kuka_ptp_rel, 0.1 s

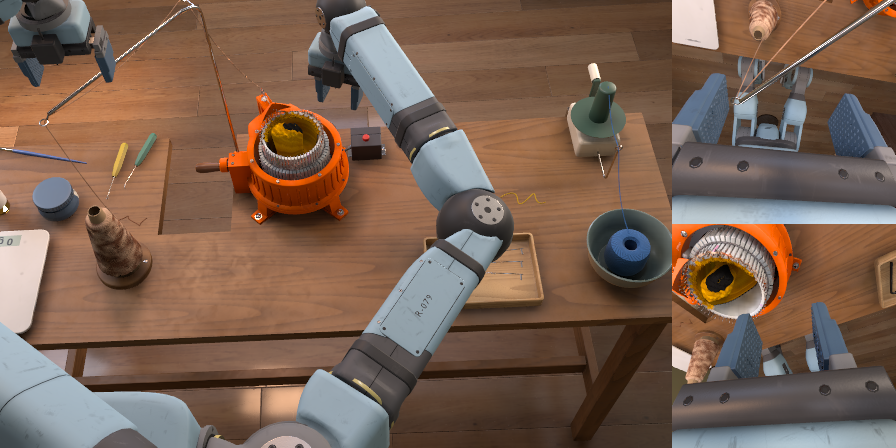R joints 82 37 -71 67 84 -102 -131, 740 -345 1024, -7 6 -100, -34 -94 -4, 48. L joints 115 14 -95 75 -67 98 -118, 628 28 1228, 0 0 -100, 0 -100 0, 94. Torso joints 249. Camera -175 -382 2021, 55 4 -84, -2 -100 -6

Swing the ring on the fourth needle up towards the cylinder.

R: PTP_REL {A1 -0.09, A2 -1.32, A3 -0.18, A4 -2.29, A5 -0.51, A6 0.59, A7 -1.01}
